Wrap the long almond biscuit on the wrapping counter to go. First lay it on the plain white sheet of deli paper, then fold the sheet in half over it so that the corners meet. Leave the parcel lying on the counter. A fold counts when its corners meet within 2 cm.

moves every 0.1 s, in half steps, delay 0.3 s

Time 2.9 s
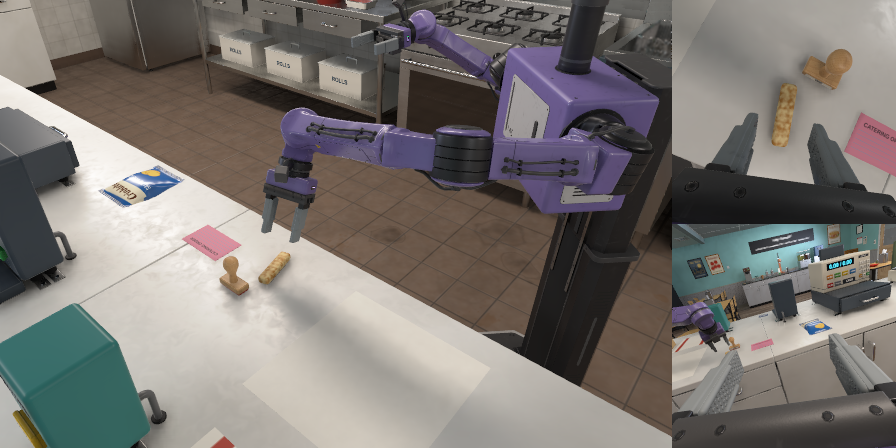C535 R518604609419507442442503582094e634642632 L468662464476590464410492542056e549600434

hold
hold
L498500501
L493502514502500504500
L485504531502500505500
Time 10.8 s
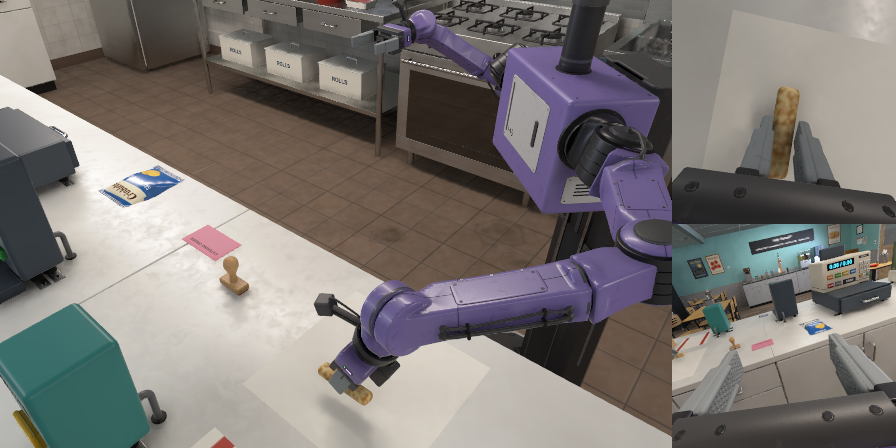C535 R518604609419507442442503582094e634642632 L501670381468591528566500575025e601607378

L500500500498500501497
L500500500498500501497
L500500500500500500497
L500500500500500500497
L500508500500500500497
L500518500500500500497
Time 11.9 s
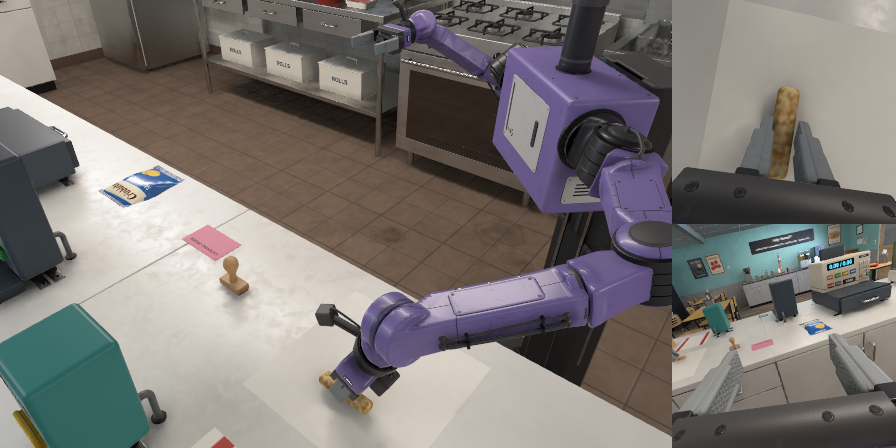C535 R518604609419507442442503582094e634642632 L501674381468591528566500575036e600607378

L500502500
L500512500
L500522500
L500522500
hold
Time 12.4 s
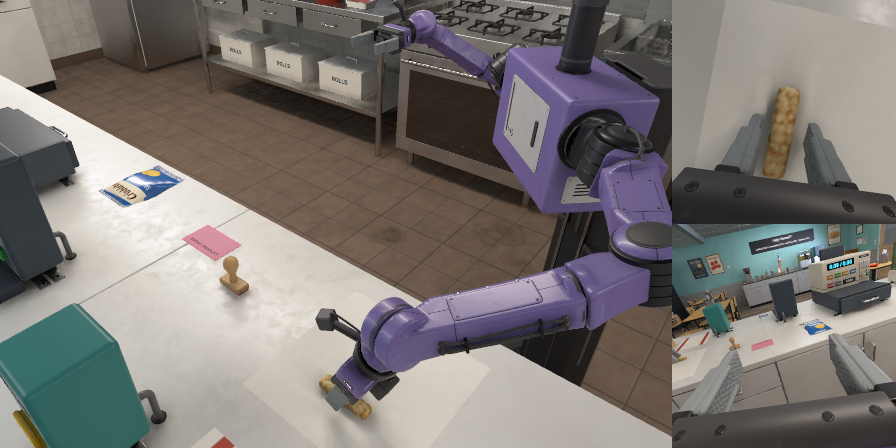C535 R518604609419507442442503582094e634642632 L501675381468591528566500575046e600608379

hold
hold
hold
L509506520
L519506542
L528506566
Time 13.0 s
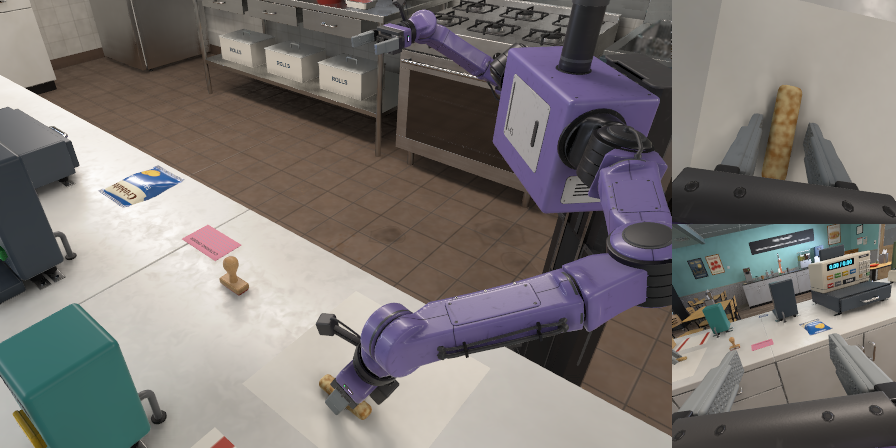C535 R518604609419507442442503582094e634642632 L501677381468591528566500575046e599608379

L533506579
L536506585
L537506587
L538506588
L537506587
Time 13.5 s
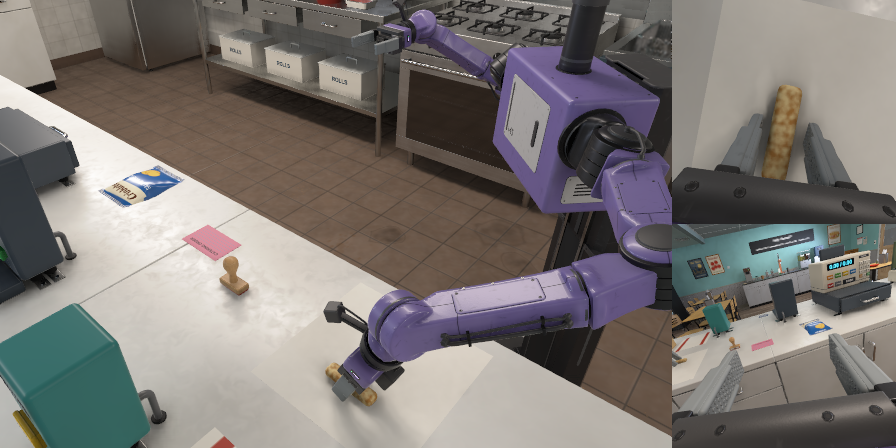C535 R518604609419507442442503582094e634642632 L504677389468591528566500575046e603608378

L533506577
L526506563
L518506540
L509502520
L503484507
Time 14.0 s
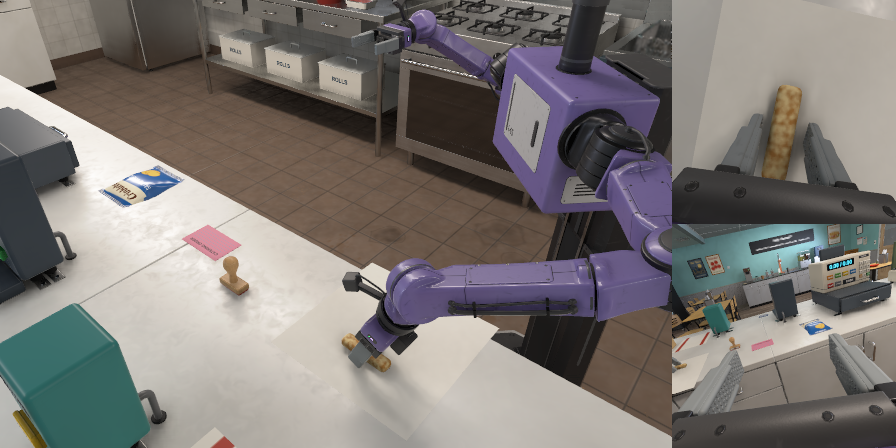C535 R518604609419507442442503582094e634642632 L512677406468591528566501575046e610609376

L502464504499500498500
L506446508489500494500
L516444517475498489500
L528452527460496483500
L538464536446494478500e452486506
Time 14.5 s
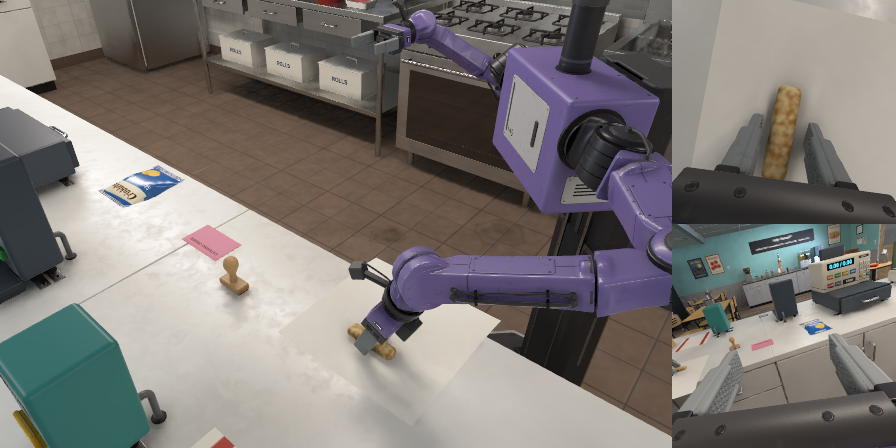C535 R518604609419507442442503582094e634642632 L514675410469591528566500575046e611609376

L546474543437492478500
L551482550433490482505
L558488560431486498500
L562494571431486513505
L568498579433486526500
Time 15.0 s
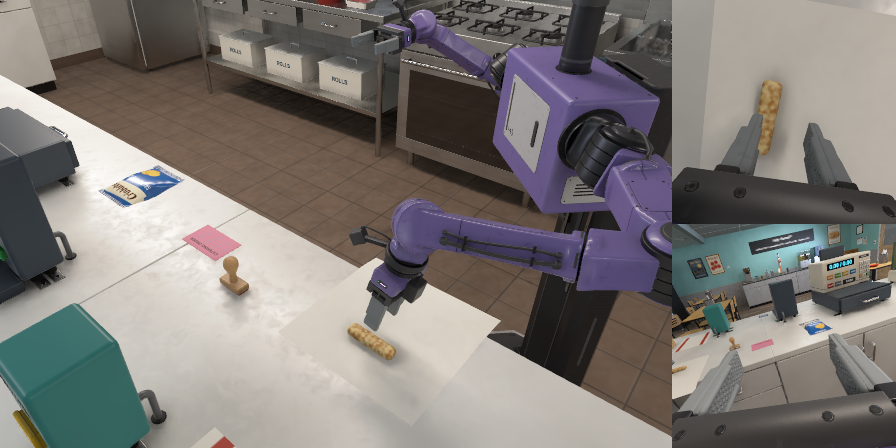C535 R518604609419507442442503582094e634642632 L520667416480598498565515575046e603605378

L573502584435486531504
L573504585435486531500
L574504587436486533505
L573504585435486531500
L571508580438486532500
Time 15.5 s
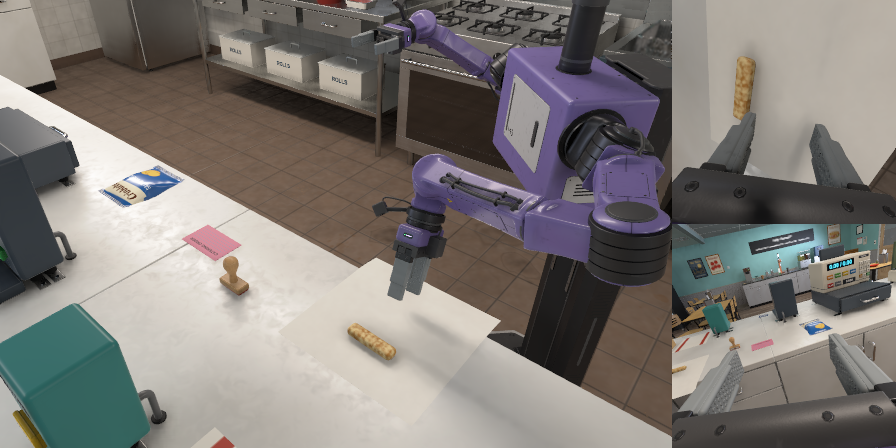C535 R518604609419507442442503582094e634642632 L533666430473584453554554565060e583599386

L560528565449490527500
L546550549462492522500e410518690
L528562529475496513500e445532637
L516560515486498508500e468534589
L505542506e485526544
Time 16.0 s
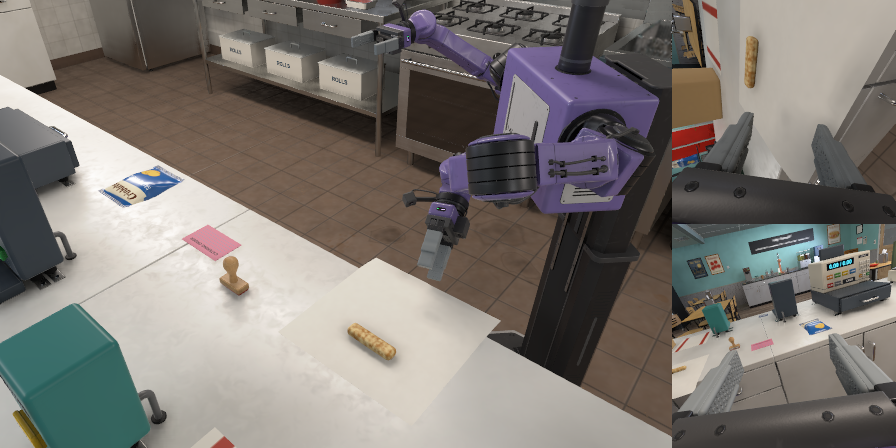C535 R518604610419507442442503582094e634642632 L546668446463551422534585540065e553592424

Le494512520
hold
hold
hold
hold
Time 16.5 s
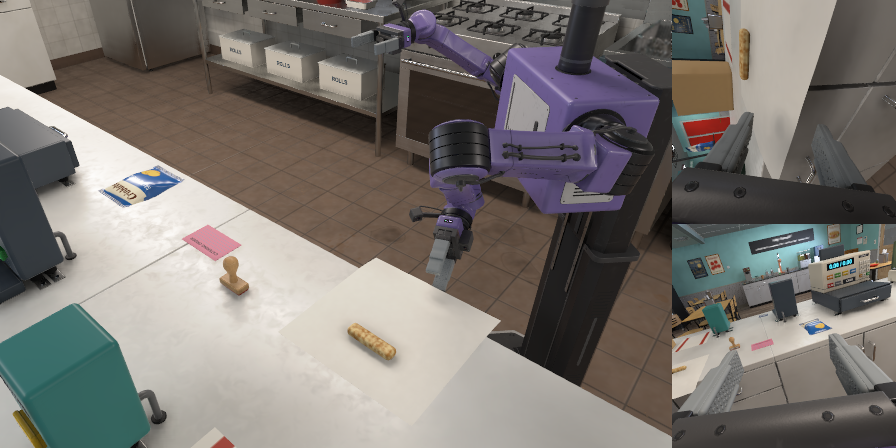C535 R518604609419507442442503582094e634642632 L549677449462542417529590533065e549597437

L486506484
L475510469e506494480
L463514457e508492470
L463514457
L473510468
hold
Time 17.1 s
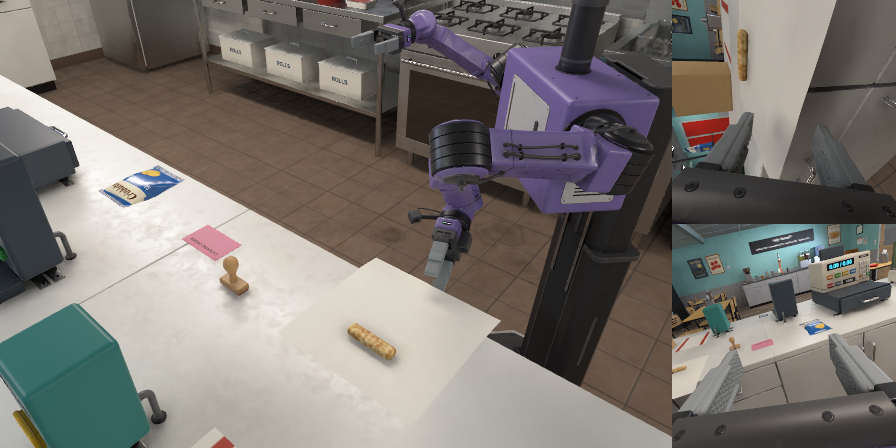C535 R518604610419507442442503582094e634642632 L547678446462542418529590533065e549596434

hold
L500500500500500500460
L500500500500500500460
L500500500500500500460
L500500500500500500473
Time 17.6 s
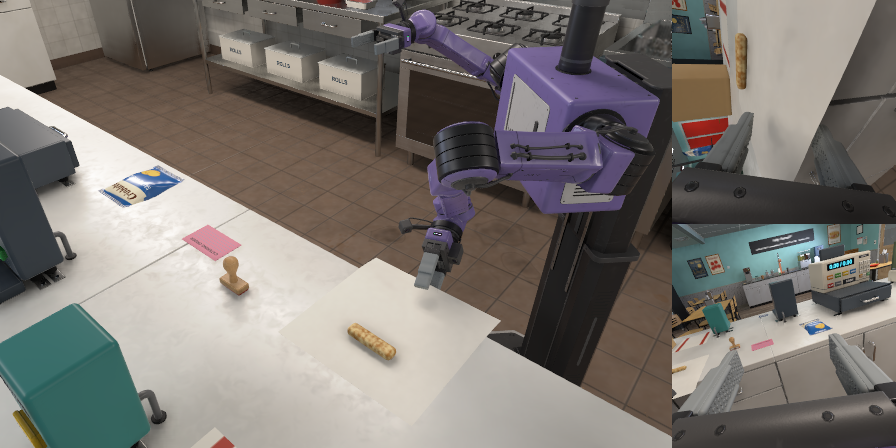C535 R518604609419507442442503582094e634642632 L542680441462542418529590533065e550595431

hold
hold
L500498500
L499480498504500498500
L498460496506500495500
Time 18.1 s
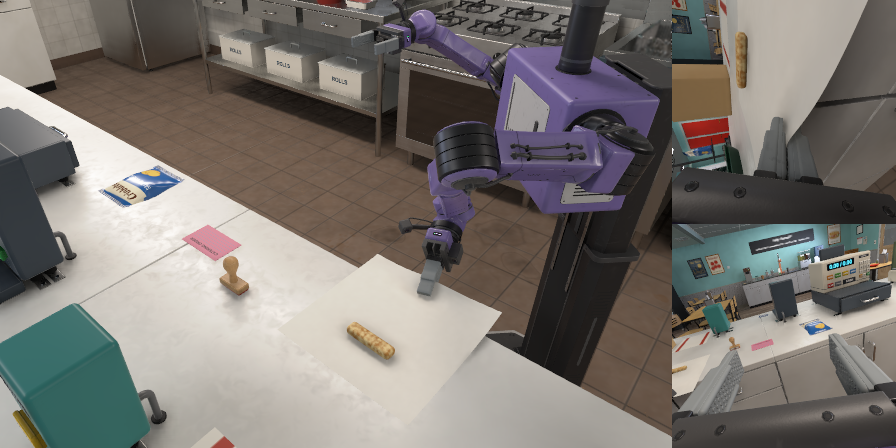C535 R518604609419507442442503582094e634642632 L542680441462542418529590533006e550595431

L495438494513500490500
L492428488517500484500
L486424482523500479500
L481424478530500473500
L478428475532500473500
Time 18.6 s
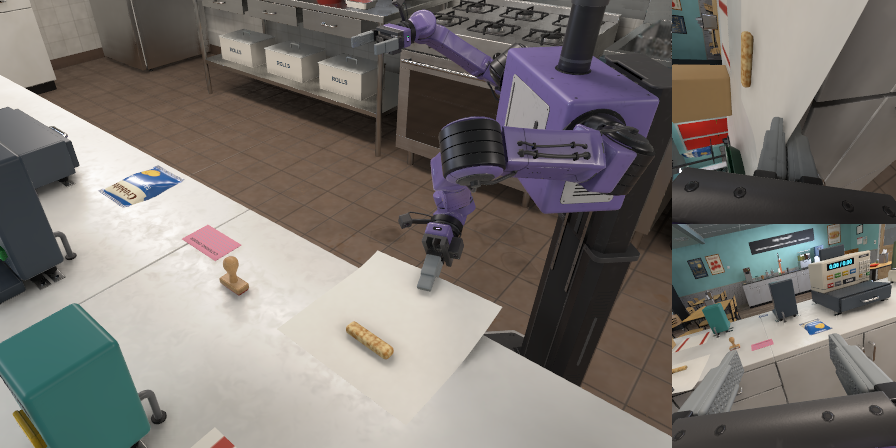C535 R518604609419507442442503582094e634642632 L542674441464547420532587537006e554588423

L476432471532500473500
L476442471532500473500
L477448473533500470500
L475454474536500468500
L474456472536500468500
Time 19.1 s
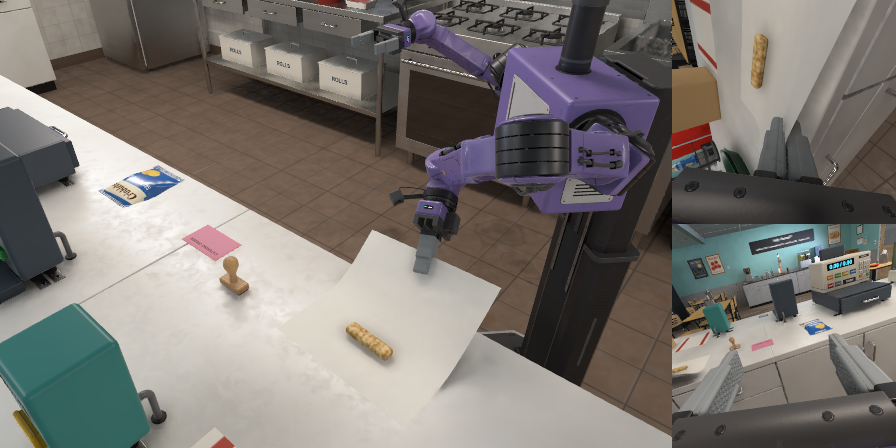C535 R518604609419507442442503582094e634642632 L538660436474567431546572552006e571581402

L473458470536500468500
L473460468536500468500
L472464467536500468500
L468470464536500468500
L464478459537500470500
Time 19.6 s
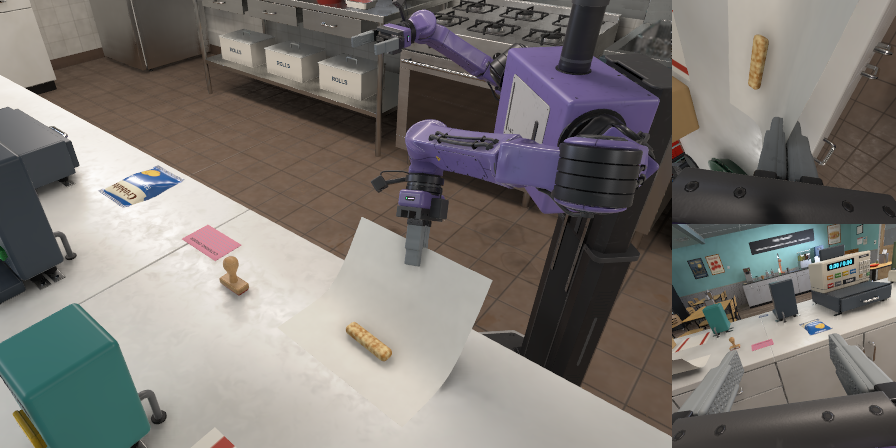C535 R518604609419507442442503582094e634642632 L533651431490586449559546567006e584583390

L459486453535500471500
L455498448535500471500
L450508443534500469500
L449518440536500468500
L446522439534500469500
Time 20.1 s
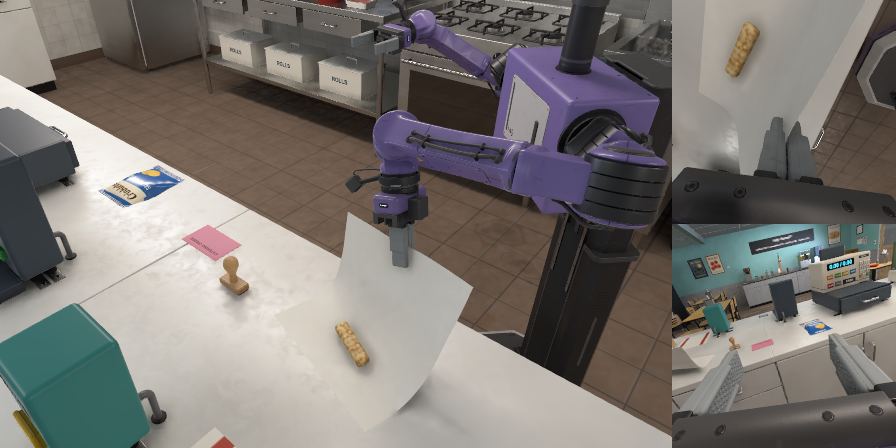C535 R518604609419507442442503582094e634642632 L526645423510596472565515574006e587585388

L454522446531500475500
L462518455524500480500
L477512473515500489500
L487504486508500494500
hold
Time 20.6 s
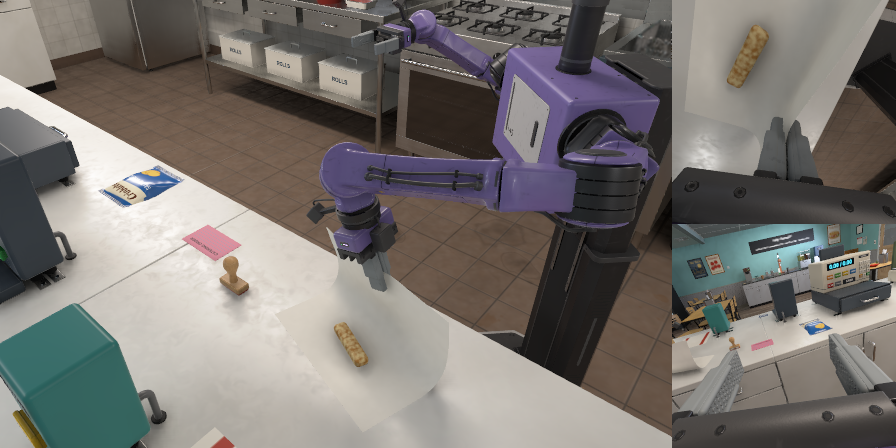C535 R518604609419507442442503582094e634642632 L517649412530595495565484574006e579587392

L500500500
hold
hold
hold
hold
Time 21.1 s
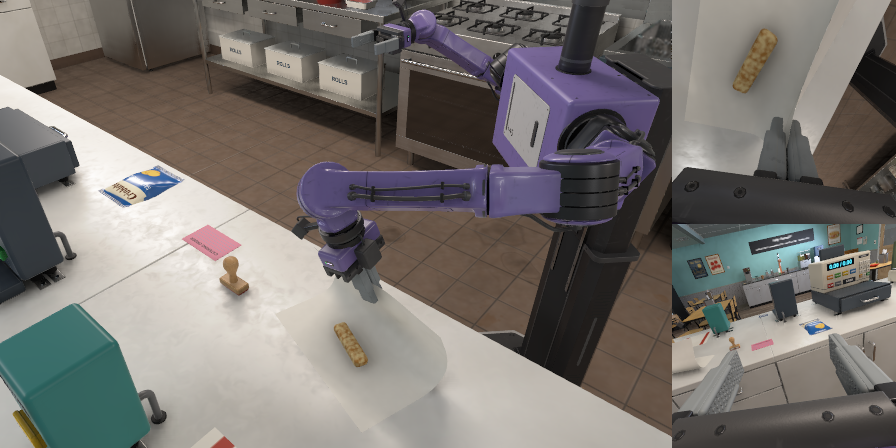C535 R518604609419507442442503582094e634642632 L514650409534594499564477573006e577588393

hold
hold
hold
hold
hold
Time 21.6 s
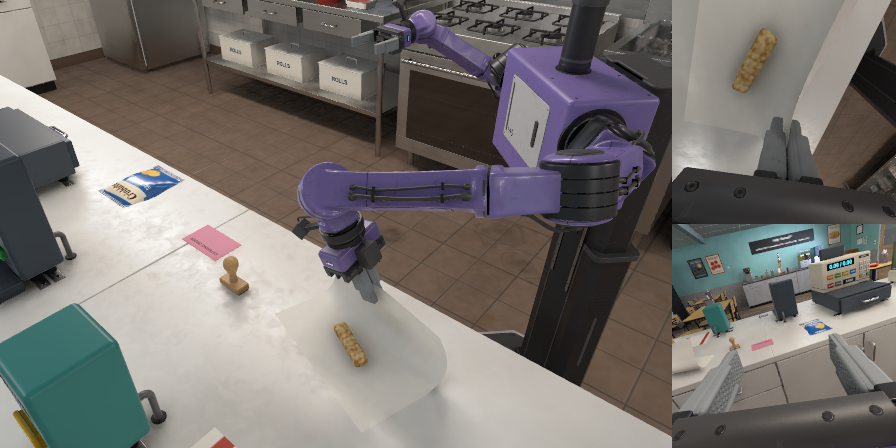C535 R518604609419507442442503582094e634642632 L514650409534594499564477573006e577588393

hold
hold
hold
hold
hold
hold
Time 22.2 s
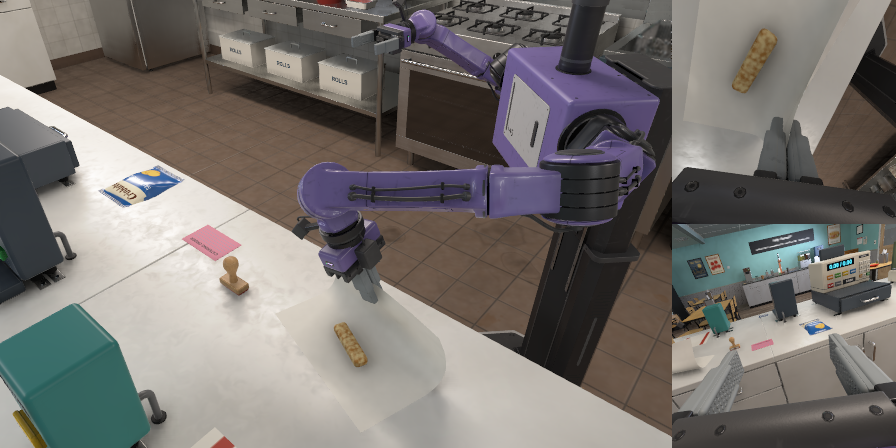C535 R518604609419507442442503582094e634642632 L514650409534594499564477573006e577588393

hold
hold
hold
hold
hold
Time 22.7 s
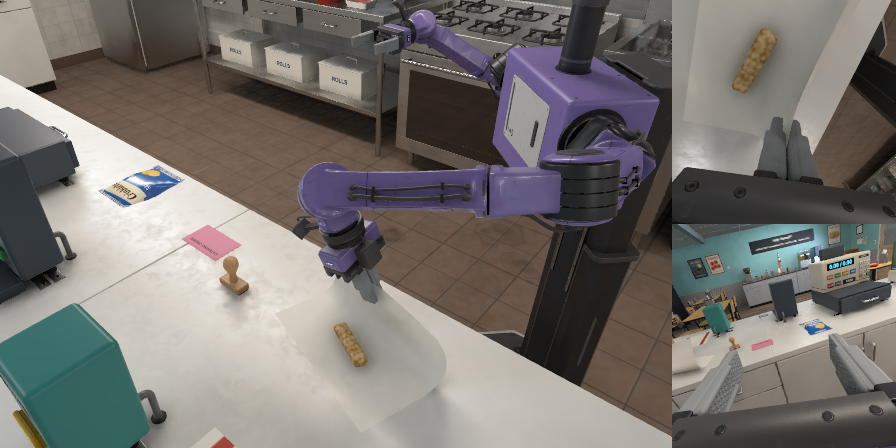C535 R518604609419507442442503582094e634642632 L514650409534594499564477573006e577588393

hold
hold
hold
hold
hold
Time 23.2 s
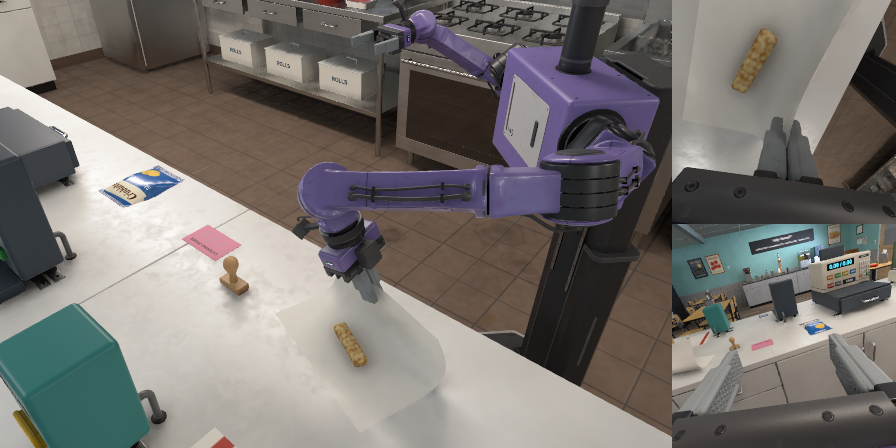C535 R518604609419507442442503582094e634642632 L514650409534594499564477573006e577588393

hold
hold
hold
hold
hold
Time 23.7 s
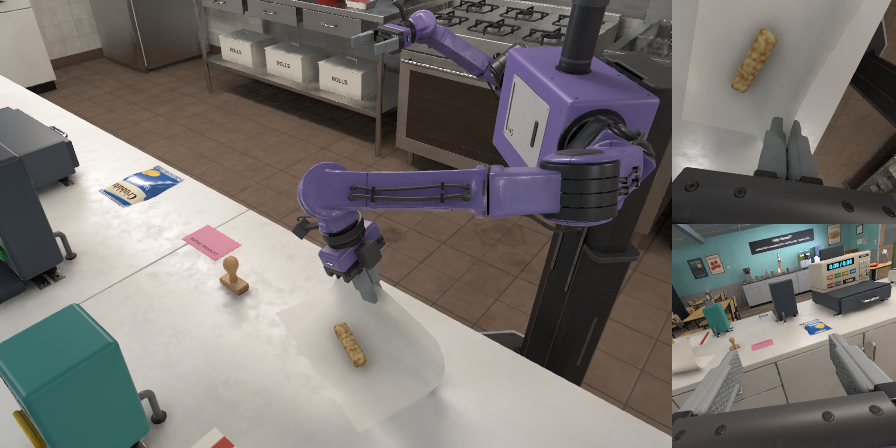C535 R518604609419507442442503582094e634642632 L514650409534594499564477573006e577588393

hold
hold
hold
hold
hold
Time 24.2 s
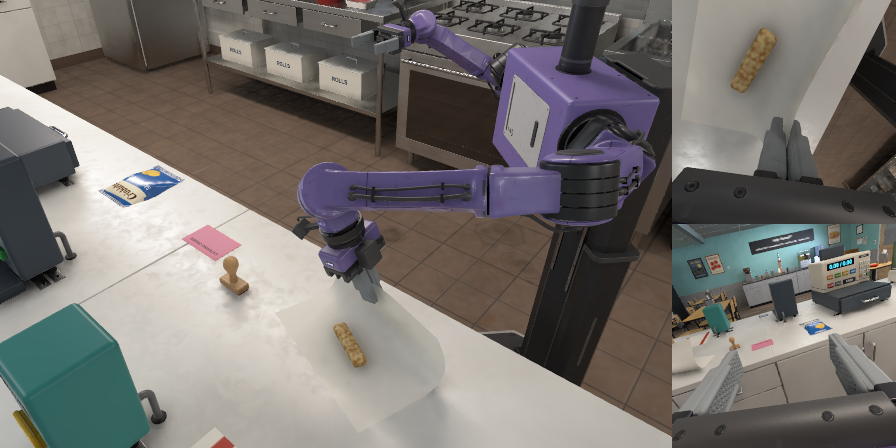C535 R518604609419507442442503582094e634642632 L514650409534594499564477573006e577588393

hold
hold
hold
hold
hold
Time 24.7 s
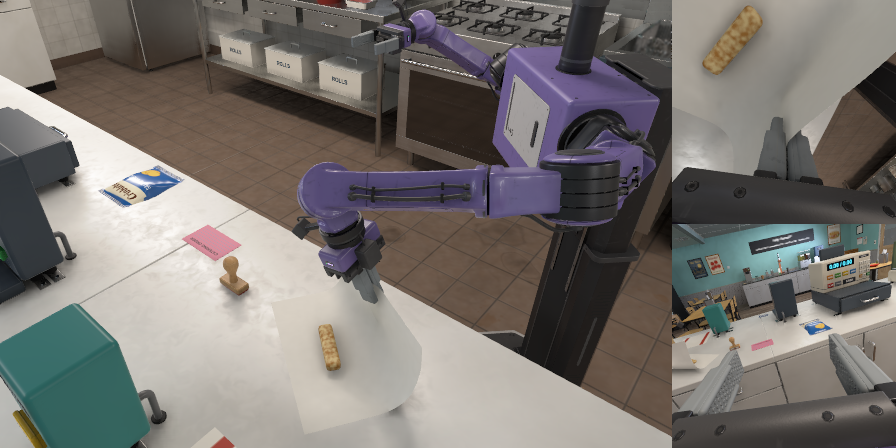C535 R518604609419507442442503582094e634642632 L514650409534594499564477573006e577588393

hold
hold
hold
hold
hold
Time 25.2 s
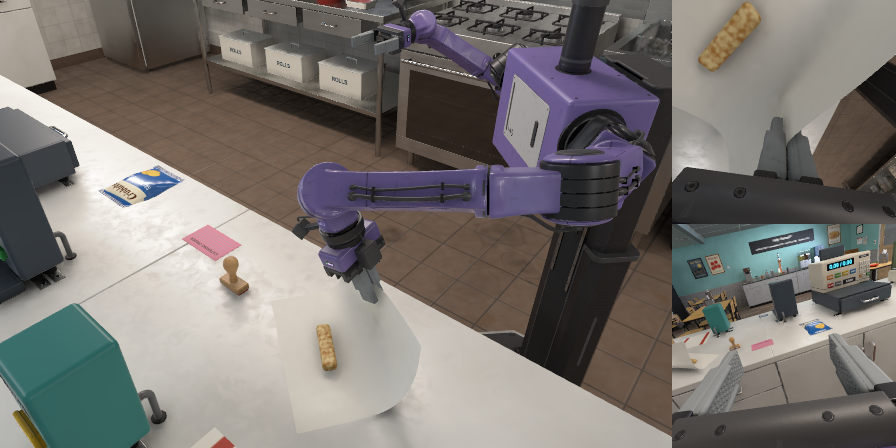C535 R518604609419507442442503582094e634642632 L514650409534594499564477573006e577588393

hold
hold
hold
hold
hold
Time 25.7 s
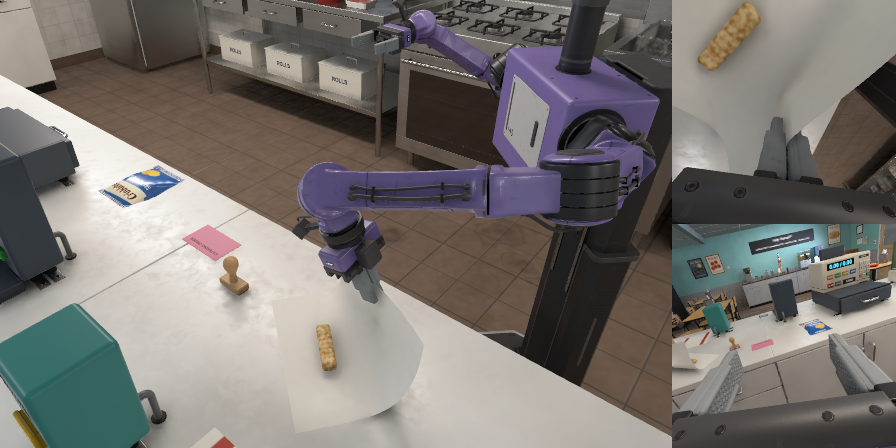C535 R518604609419507442442503582094e634642632 L514650409534594499564477573006e577588393

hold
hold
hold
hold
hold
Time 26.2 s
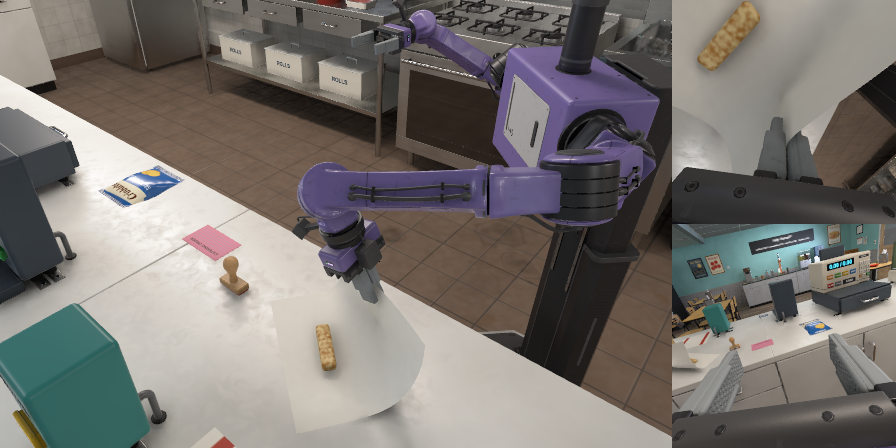C535 R518604609419507442442503582094e634642632 L514650409534594499564477573006e577588393

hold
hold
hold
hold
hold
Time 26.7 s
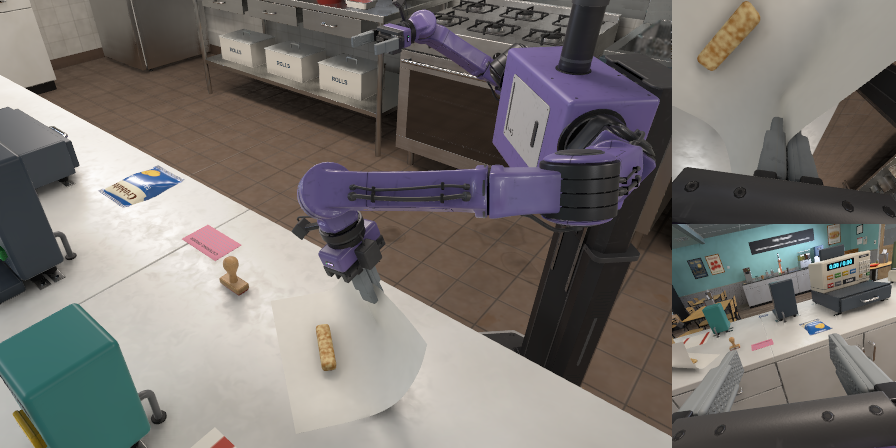C535 R518604609419507442442503582094e634642632 L514650409534594499564477573006e577588393

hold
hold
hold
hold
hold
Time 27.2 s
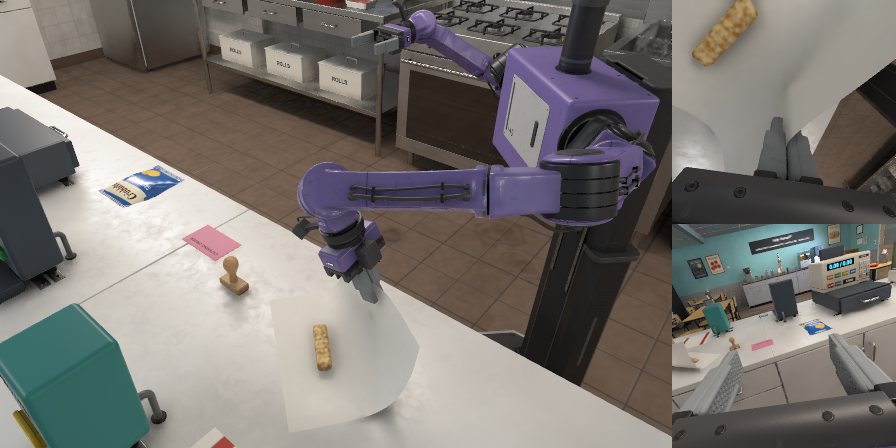C535 R518604609419507442442503582094e634642632 L514650409534594499564477573006e577588393

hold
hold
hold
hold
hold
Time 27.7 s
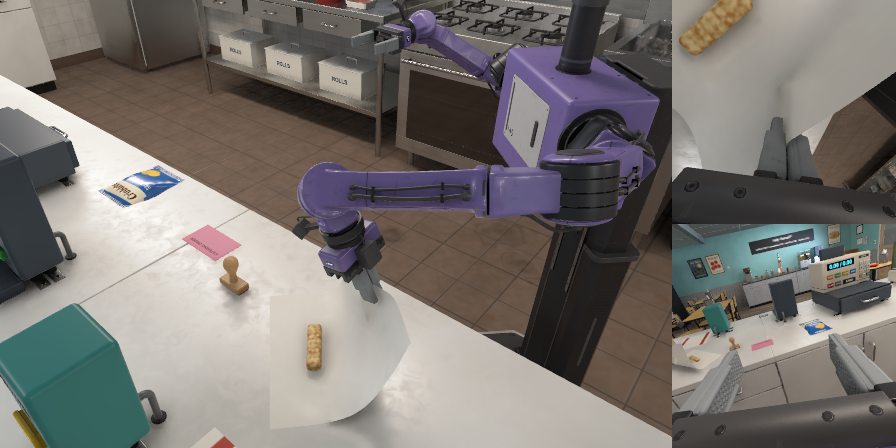C535 R518604609419507442442503582094e634642632 L514650409534594499564477573006e577588393

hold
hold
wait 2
L500496500500500500524
L500494500500500500540
L500484500500500500537
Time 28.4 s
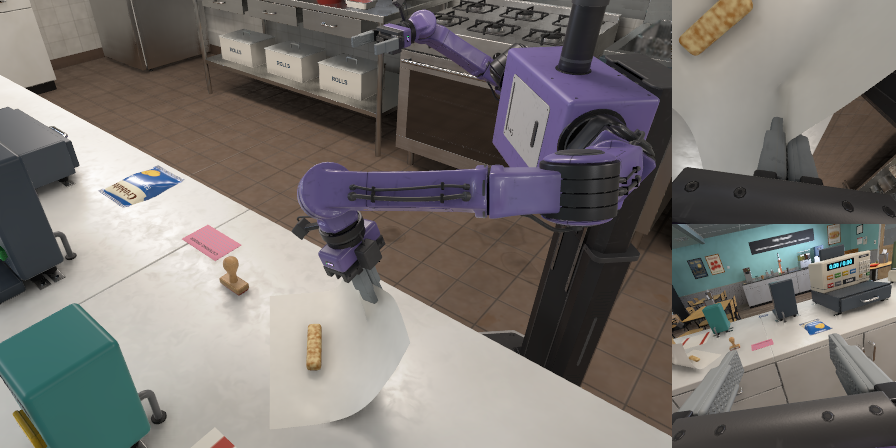C535 R518604609419507442442503582094e634642632 L514650409534594499564477573006e577588393

L500474500
L500460500
L500452500
L500456500
L500464500
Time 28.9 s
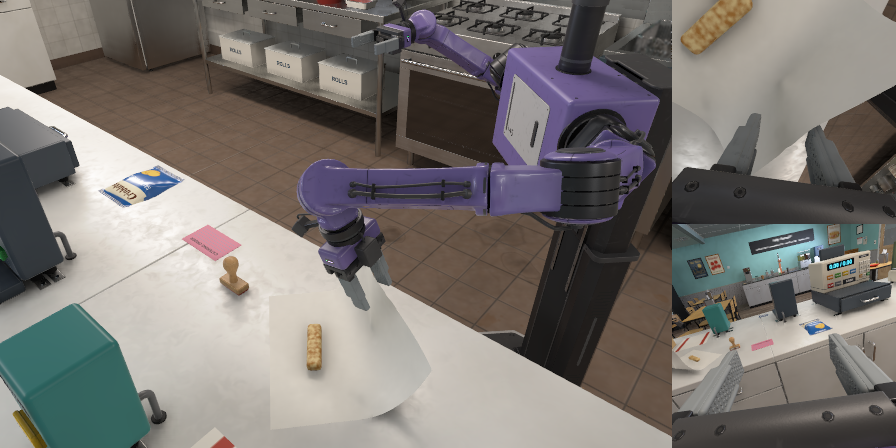C535 R518604609419507442442503582094e634642632 L514647409534594499564478573050e578586393

L500478500
hold
hold
hold
hold
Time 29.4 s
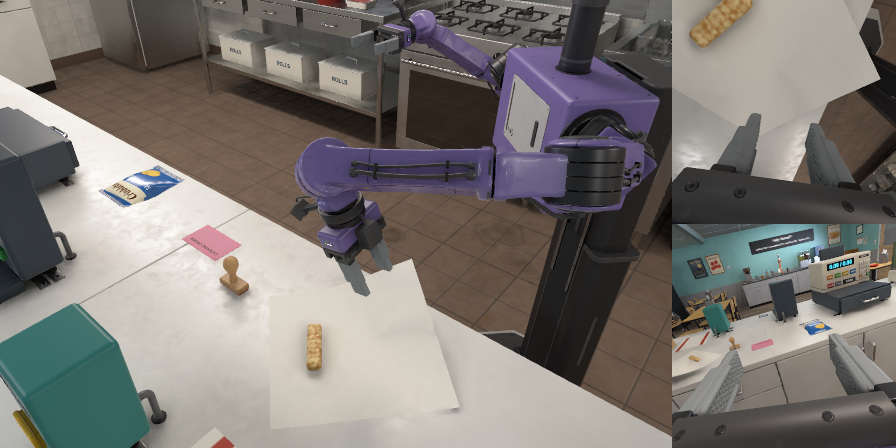C535 R518604609419507442442503582094e634642632 L514640409534594499564478573050e578583394

hold
L486510493508510507500
L468522488517522514503
L452534480527536525500
L440542479533542529500
L435544477535546535500
L435544477537548534500
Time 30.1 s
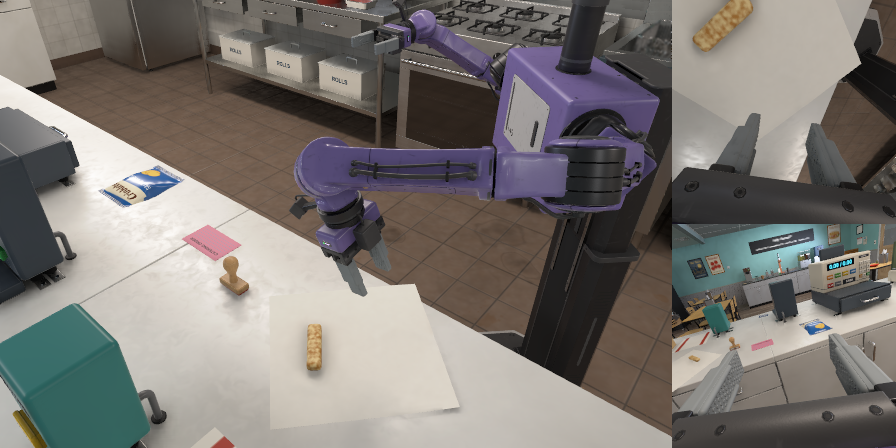C535 R518604609419507442442503582094e634642632 L512642408530595502570477568053e578585394

L436542479538550536500
L441540481538550536503
L445538485538548536500
L450538487536546536500
L456542489531538530500
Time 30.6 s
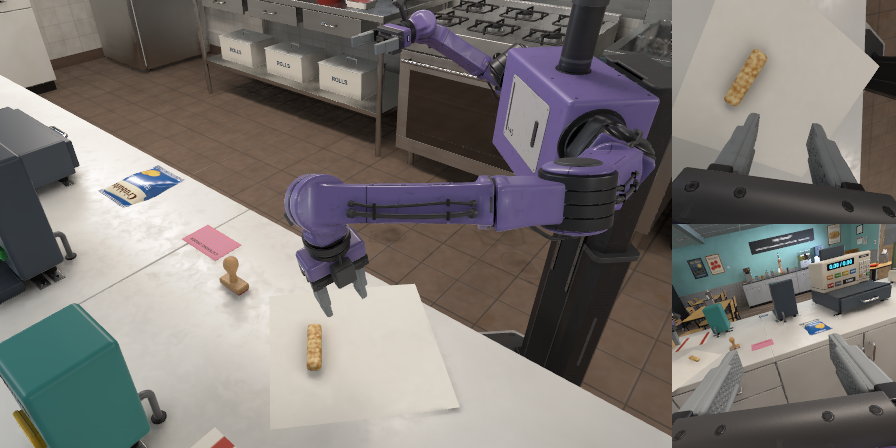C535 R518604609419507442442503582094e634642632 L499650404512597519591481537053e576593392

L462550493523530522500
L471552500516522515500
L484552507512516512500
L493536508
hold
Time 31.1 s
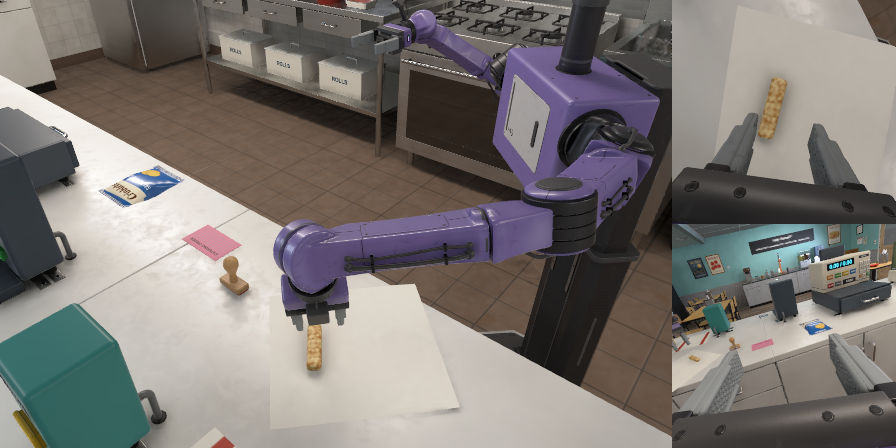C535 R518604609419507442442503582094e634642632 L490658402501592538600496507056e572601394

L501506502
hold
hold
hold
L500514504
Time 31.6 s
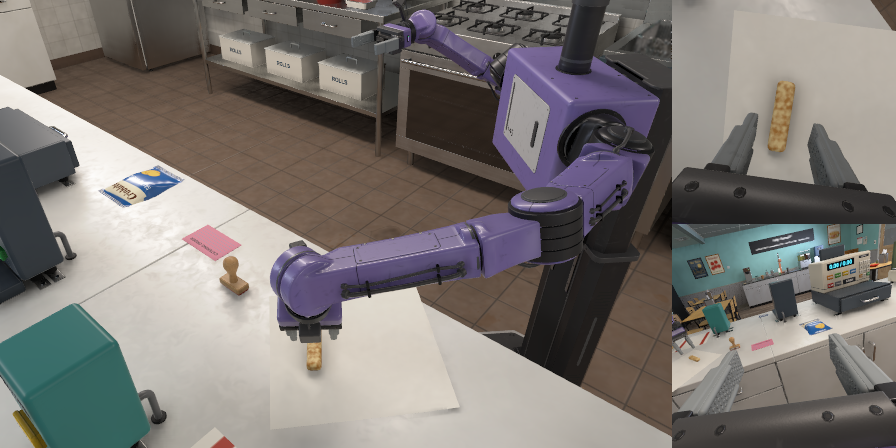C535 R518604609419507442442503582094e634642632 L489664403499591542600500502056e571604395

L500530509
L500550515
L500558520
L500558520
L499548518
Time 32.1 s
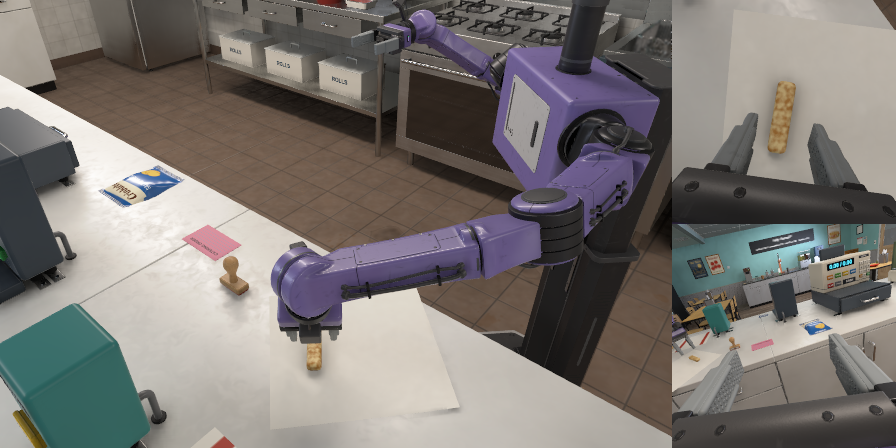C535 R518604609419507442442503582094e634642632 L489667404499591542600500502056e571605395

L500532511
hold
hold
hold
hold
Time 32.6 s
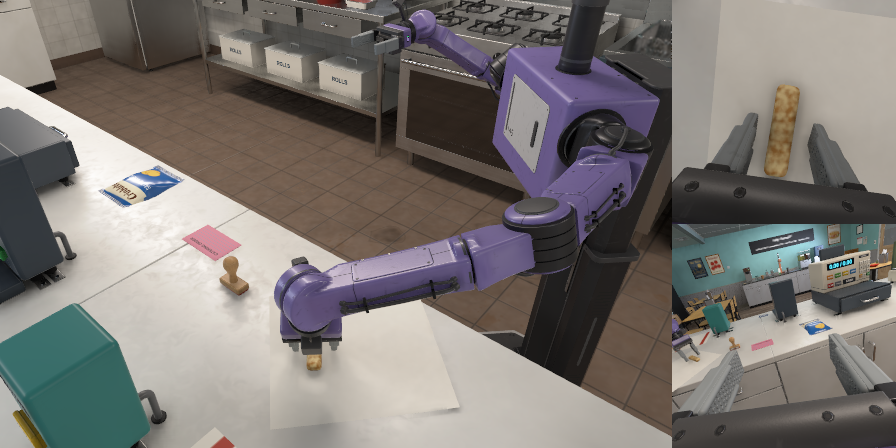C535 R518604609419507442442503582094e634642632 L489676407500591542600499502056e570609395

L500500500500500500497
L500500500500500500497
L500500500500500500497
L500500500500500500497
L500500500500500500497
L500500500500500500497
